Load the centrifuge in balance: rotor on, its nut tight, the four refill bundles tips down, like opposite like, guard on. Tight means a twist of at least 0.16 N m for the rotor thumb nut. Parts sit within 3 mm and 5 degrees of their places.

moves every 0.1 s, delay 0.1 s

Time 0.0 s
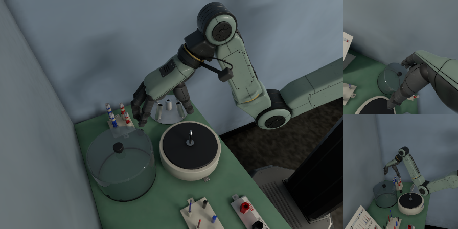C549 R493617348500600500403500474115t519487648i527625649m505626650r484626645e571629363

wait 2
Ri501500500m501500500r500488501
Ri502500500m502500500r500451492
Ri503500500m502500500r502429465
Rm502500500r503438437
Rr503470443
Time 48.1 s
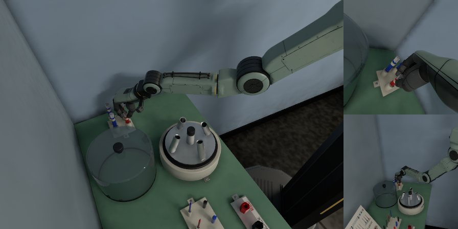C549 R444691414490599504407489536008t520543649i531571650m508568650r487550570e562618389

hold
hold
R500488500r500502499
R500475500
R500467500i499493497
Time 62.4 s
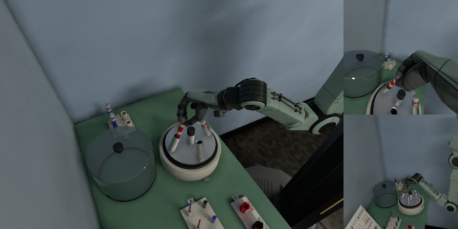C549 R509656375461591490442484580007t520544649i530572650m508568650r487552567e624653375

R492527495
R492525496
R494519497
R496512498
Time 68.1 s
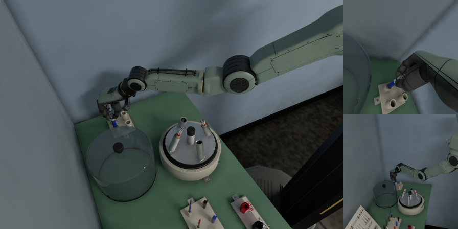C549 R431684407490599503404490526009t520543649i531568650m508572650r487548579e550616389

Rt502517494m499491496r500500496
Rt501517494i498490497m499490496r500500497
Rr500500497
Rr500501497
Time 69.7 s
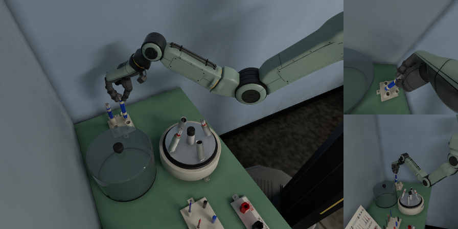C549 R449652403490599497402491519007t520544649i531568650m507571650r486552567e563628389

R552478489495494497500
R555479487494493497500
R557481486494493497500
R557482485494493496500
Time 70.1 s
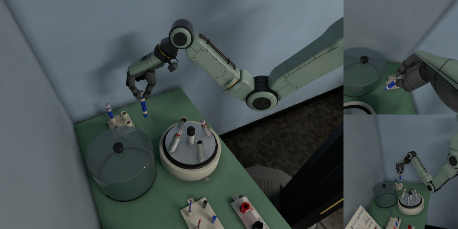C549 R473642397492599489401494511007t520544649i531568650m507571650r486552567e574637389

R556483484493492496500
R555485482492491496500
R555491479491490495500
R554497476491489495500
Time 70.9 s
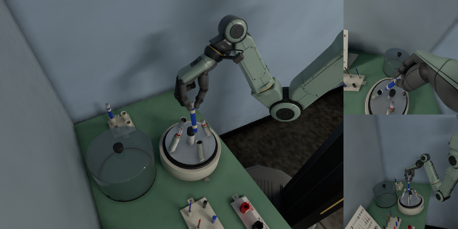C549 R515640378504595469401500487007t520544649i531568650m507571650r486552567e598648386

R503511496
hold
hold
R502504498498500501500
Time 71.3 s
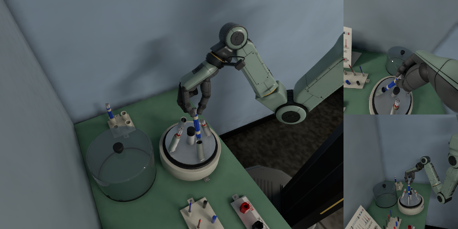C549 R517644376505595468401501486007t520544649i531568650m507571650r486552567e602650384

R503509497498501502500
R504512497499501501500
R503514495t500517494
R503520493
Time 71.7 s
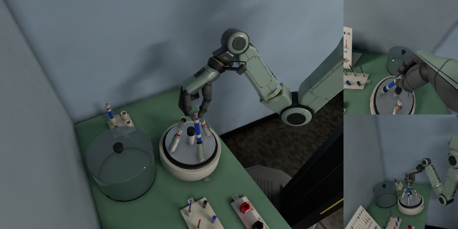C549 R518648375504594466401499487007t520544649i531568650m507571650r486552567e607651383

R504525492
R505526491
R505524492
R504518495
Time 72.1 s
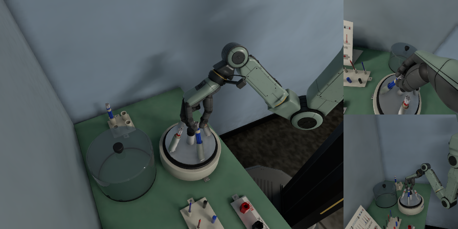C549 R520658371504594466401500487007t519544648i530567650m507571650r486552567e615652380

R502512496
R501506498
hold
R500500500
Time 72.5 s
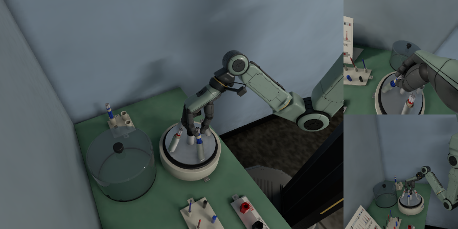C549 R520663370504594466401499487007t519544648i530567650m507571650r486552567e620653378

hold
Rt500513496i499494497m500493497
Rt500504499i500498499m500498499
R500501499t500499500i500501500m500501500
hold
R500501500t500499500i499501500m500501500
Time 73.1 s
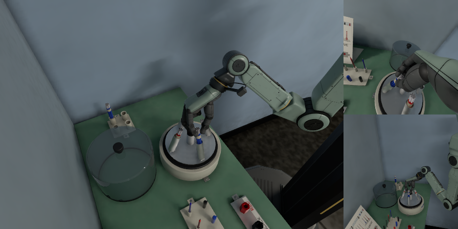C549 R520663369504594466401499487009t519542649i531568650m507573650r486552567e620653378

Ri500501500m500501500
Rt500497500i500503500m500503500
Rt500493500i500509500m500507500r500498503
Rt500491500i500512500m500510500r501497507
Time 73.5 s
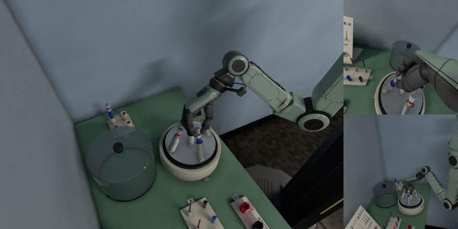C549 R520663370504594466401499487014t519540649i531570650m507575650r486552567e620653378

Rt501494500i500508500m501506500r501497508
Ri500503500m501501500r501498508
R500498500r500499505
R498490503t500496500i500503500m500502500r500500504
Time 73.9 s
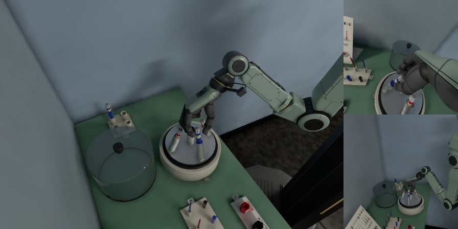C549 R520663369504594466401499487029t520533649i531580650m508582650r487548577e620653378

R494481508m500502500
R483477514502502501500
R469477520504505501500
R458483524505506500500
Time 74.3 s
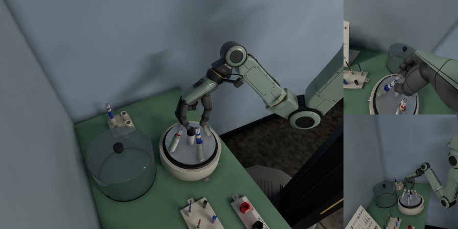C549 R513654376501595469400498491035t519529649i531583650m508583650r487549580e609651382

R452490526505506501500
R449494526505506502500
R450496525506507502500
R450498525506507502500
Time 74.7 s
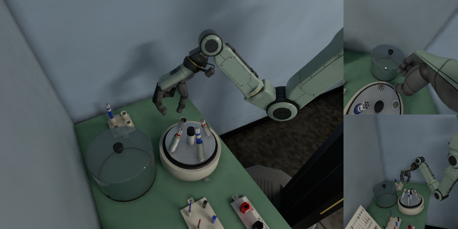C549 R494651386499597475400498498035t519529649i531583650m508583650r487549580e594647386

R449500525506506502500
R448501524506506502500
R448502524506507502500
R448503524506507503500
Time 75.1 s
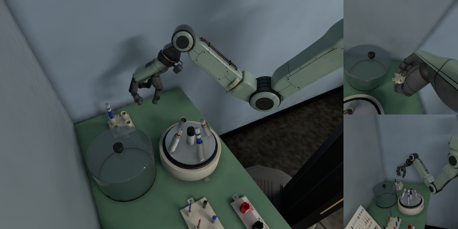C549 R471651398496599483400497508035t519529649i531583650m508583650r487549580e578639390

R449504523506506503500
R451505522506506503500
R453506522506506503500
R457507520506506503500
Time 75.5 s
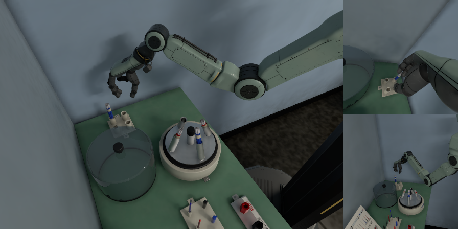C549 R448653409493599491401495516035t519529649i531583650m508583650r487549580e563628393

R461507518506506502500
R464508516505505502500
R468508514505504503500
R472510512504504503500
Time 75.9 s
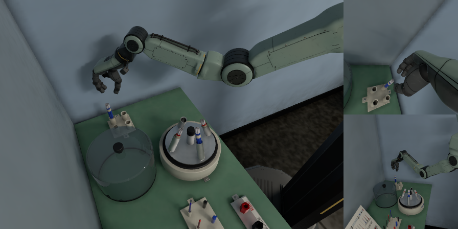C549 R431656418492600499403493523035t519529649i531583650m508583650r487549580e550614396

R480510508503503502500
R488509505
R495506502
hold
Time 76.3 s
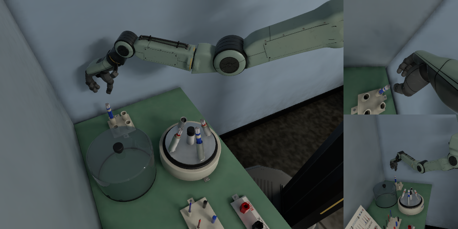C549 R424659422491600503404491526035t519529649i531583650m508583650r487549580e543604397

hold
hold
hold
R500505500e500505500
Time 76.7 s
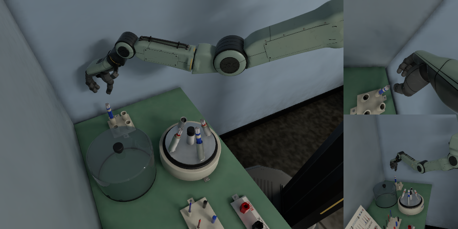C549 R424660422490599503404490526035t519529649i531583650m508583650r487549580e543604397

R500513500e500513500
R500520500e500519500
R500523500e500520500
R500523500e500519500
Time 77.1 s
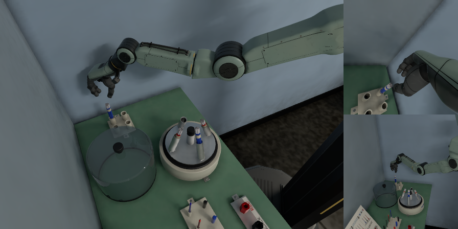C549 R424666422490599503404490526035t519529649i531583650m508583650r487549580e543609397

R500519500e500519500
R500511500e500518500
hold
hold
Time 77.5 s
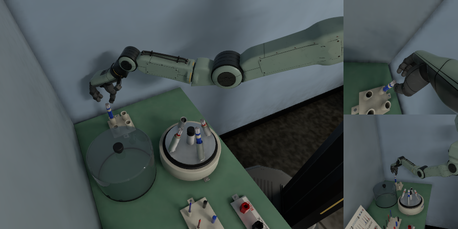C549 R424673422490599503404490526035t519529649i531583650m508583650r487549580e543617397

hold
hold
hold
R500508500t500504500i500496500m500497500
R500516501t500506500i500494500m500495500
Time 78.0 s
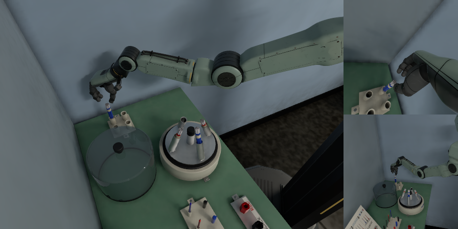C549 R424673422490599503404490526035t519529649i531583650m508583650r487549580e543618397

R500520501t500506500m500495500
R500520500t500505500i500494500m500495500
R501517500t500504500i500494500m500495500
R500511500t500504500i500494500m500495500
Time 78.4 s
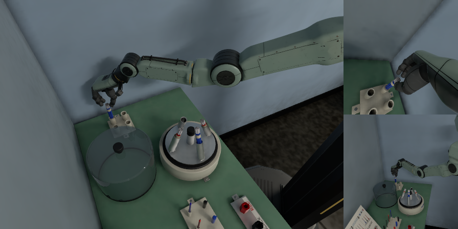C549 R424681422490599503404490526023t519535649i531577650m508578650r487549580e542616397

R500505500t500505500i500494500m500495500
Rt500505500i500494500m500495500
Rt500505500i500494500m500495500
Rt500500499i500499499m500495500
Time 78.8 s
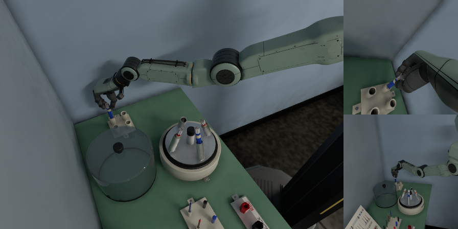C549 R424684422490599503404490526012t519540649i531570651m508572650r487549580e542615397

Rt500505498i499496498m500498499
Rt501512497i499494498m499496498r500500498
Rt502519495i498491498m499495497r500500496
Rt502515496i499493498
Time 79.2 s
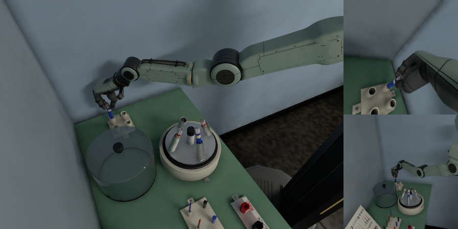C549 R424684422490599503404490526009t519541649i531568650m508570650r487549579e542615397

Ri498493497r500500496
Rr500500497
Rt501513496r500500497
R500496500r500500497e500496501
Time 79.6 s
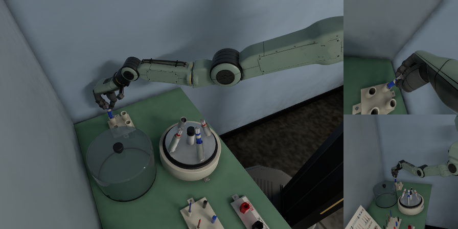C549 R424684422490599503404490526008t519542649i531568650m508570650r487549574e542615397

R500490500e500490501
R500483500r500501497e500484501
R500478500e501482500
R501475500m500494497r500501497e502483500
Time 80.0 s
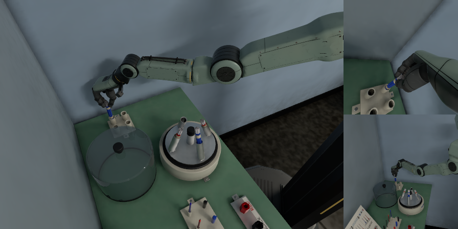C549 R424679422490599503404490526008t519542649i531568650m508570650r487549571e542609397

R501476500e502482500
R500479500r499501498e500479501
R500481500e500479501
R500481500e500480501
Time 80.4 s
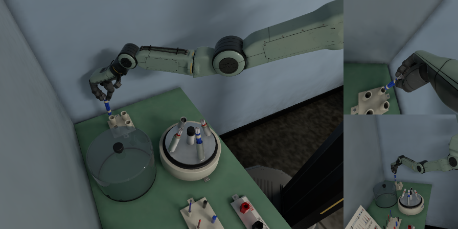C549 R424669422490599503404490526008t519542649i531568650m508570650r487550568e542603397

R500481500e500480501
R500481500e500480501
R500480500e500481500
R500481500e500481500
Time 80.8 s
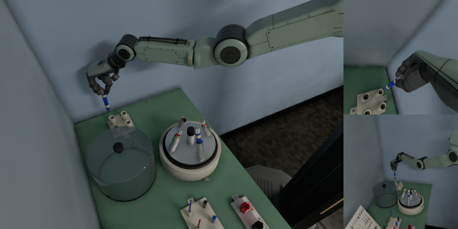C549 R424661422490599503404490526008t519542649i531568650m508570650r486551568e542594397

R500481500e500481500
R500482500e500481500
R500487500e499480501
R500494500e499485501
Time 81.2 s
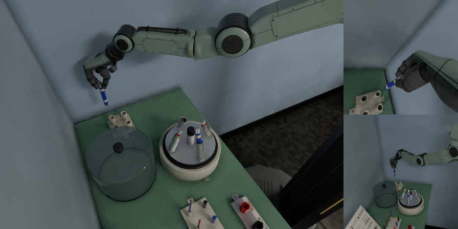C549 R424652422490599503404490526008t519542649i531568650m508570650r486551568e542586397

R500498500e500494501
Re501500500
hold
hold
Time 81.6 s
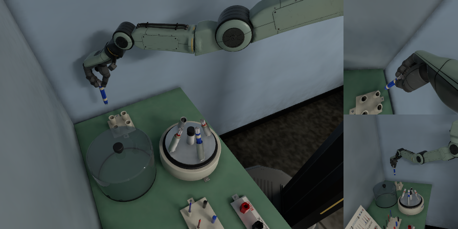C549 R424651422490599503404490526008t519542649i531568650m508570650r486551568e542582397

R507499497500499500500
R515499494
R518500492500499500500t501514496i499492498m500493497r500501500
R521498491501497500500t501516494i499491497m500492496
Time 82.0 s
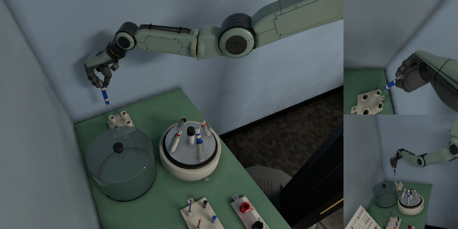C549 R428651420490599503404489525008t519542649i531568650m508570650r486551568e548592395

R525498489502495500500t501518494i498490497m500491496
R527498488502494500500
R527498488502494500500
R531497486503493499500
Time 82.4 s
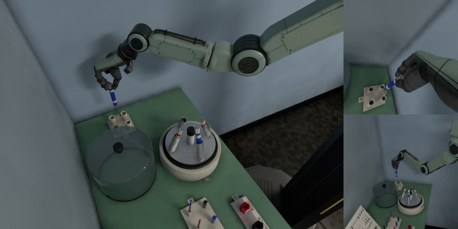C549 R437650416489599505403488519007t519542649i531567650m508570650r486552568e557603393

R536496484504491499500
R540495482504490499500
R545495480504489499500
R548494479505488500500
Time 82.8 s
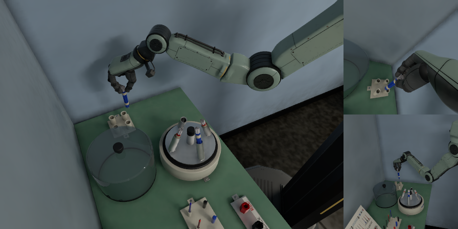C549 R452648409488599509401487506007t519542649i531567650m508570650r486552568e571615389

R551494478505487499500
R554494477506486499500
R557493475506484499500
R557493475507483499500
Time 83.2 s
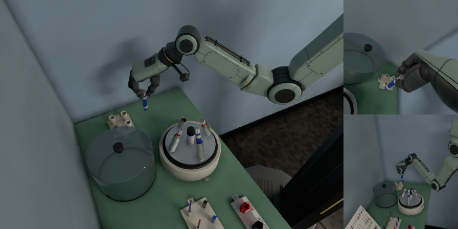C549 R474645399484598515402486485007t519542649i531567650m508570650r486552568e590626384

R557494475507483499500
R557496476507483499500
R552497479507483499500
R544499483507484499500
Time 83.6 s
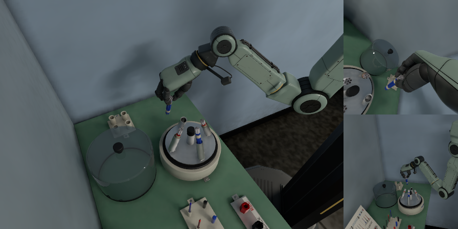C549 R499642388479595522409489459007t519542649i531567650m508570650r486552568e610632379

R531503488505488498500
R519507494502494498500
R509506497
R503503499t502515495i498492497m499493497
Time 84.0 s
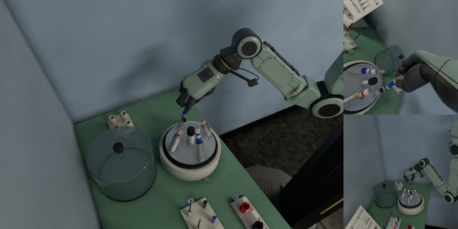C549 R513642383475594525418493444007t519542649i531567650m508570650r486552568e622634377

Rt501513496i499494497m499494497
hold
hold
R499502501
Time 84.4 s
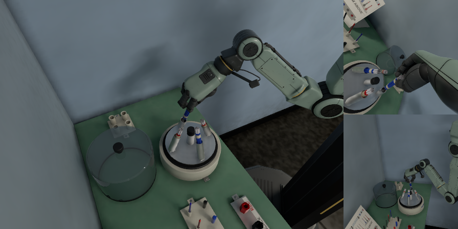C549 R514643382476594525418494443007t519542649i531567650m508570649r486552568e623634377

R498507503500500499500
R498511504
R498513504
R498517505
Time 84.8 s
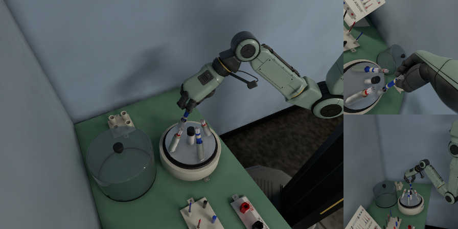C549 R513647383477594525418495443007t519542649i531567650m508570649r486552568e624634377

R496523507
R496526509
R496526509t502513496i498493498m500493497
R497522507t502515495i498492498m500492497
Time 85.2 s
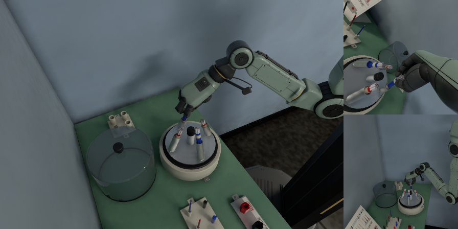C549 R512656386477594525418495443007t519542649i531567650m508570649r486552568e625634377

R498515505t502517494i498491497
R499508502500500500500t502518494m500491496
Rt501512496i498493498m500494497
Ri498494498
